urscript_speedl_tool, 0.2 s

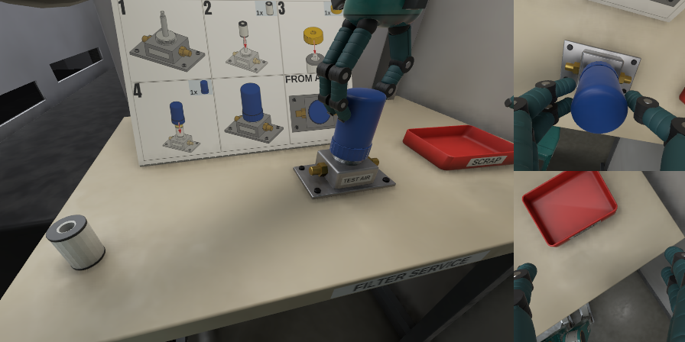R 393 82 247, 13 93 35, 95 -1 -32, 126, tips 0 -75 146, 12 74 147, -12 74 147. L 137 98 295, 0 100 0, 92 -1 39, 49, tips 0 35 145, 12 -32 146, -12 -32 147. Base. Head 0 35. Camera 220, 0 58 82, 100 0 0

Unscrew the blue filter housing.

speedl(in_tool([0.000, 0.000, 0.000, 0.00, 0.00, 0.00]), a=5) # right
rq_move(0) # right
set_thumb([0.000, 0.000, 0.000]) # right
set_index([0.000, 0.000, 0.000]) # right
set_middle([0.000, 0.000, 0.000]) # right
speedl(in_tool([0.000, 0.000, 0.000, 0.00, 0.00, 0.00]), a=5) # left
rq_move(135) # left
set_thumb([0.000, 0.016, 0.000]) # left
set_index([0.000, -0.011, 0.000]) # left
set_middle([0.000, -0.026, 0.000]) # left
set_base([0.000, 0.000, 0.00])
set_head([0.00, 0.00])
